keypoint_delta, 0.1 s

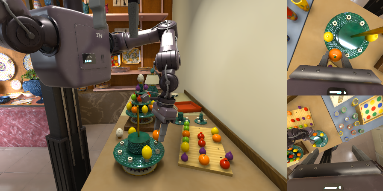R -47 -62 314, 0 100 0, -40 0 -92, 110. L 51 288 496, -19 98 -7, -32 0 95, 38. Base. Camera 1290, -1 25 97, 100 2 0

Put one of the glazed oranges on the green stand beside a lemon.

R500500500500500499500500499 L500521500504499491498499510 B500500500
